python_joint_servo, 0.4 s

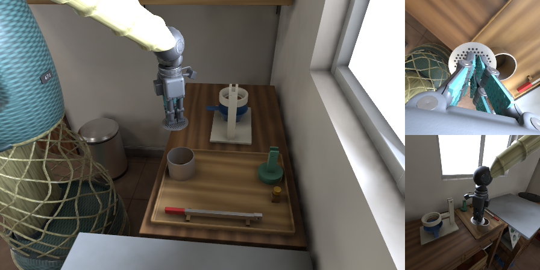R joints 133 24 41 117 119 53 37, 636 -76 162, 0 -1 -100, 47 -88 1, 5. Torso joints 576. Base. Camera 812 -774 655, -10 78 -62, 99 11 -2
arm.servo_j([2.321, 0.423, 0.711, 2.040, 2.079, 0.923, 0.648])
arm.gripper.move(0.005)
torso.move(0.576)
base.move(0.000, 0.000, 0.000)

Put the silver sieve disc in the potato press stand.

arm.servo_j([2.240, 0.294, 0.827, 1.878, 2.146, 0.983, 0.575])
arm.gripper.move(0.000)
